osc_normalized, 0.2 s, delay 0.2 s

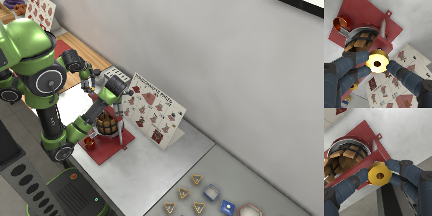R 378 -202 315, -3 -6 -100, -55 -83 7, 22, tips 0 -20 144, 12 19 146, -12 21 146. L 392 23 313, 1 -19 -98, 89 45 -7, 22, tips 0 20 144, 12 -20 147, -12 -17 146. Base. Camera -143 -861 1291, 53 39 -75, 65 -76 6

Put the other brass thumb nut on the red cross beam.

[0.008, 0.005, -0.025, -0.002, 0.019, 0.000, 0.88, 0.000, 0.000, 0.000, 0.000, 0.000, 0.000, 0.000, 0.000, 0.000, 0.000, 0.000, 0.000, 0.000, 0.000, 0.000, 0.89, 0.000, 0.000, 0.000, 0.000, 0.000, 0.000, 0.000, 0.000, 0.000, 0.000, 0.000, 0.000]
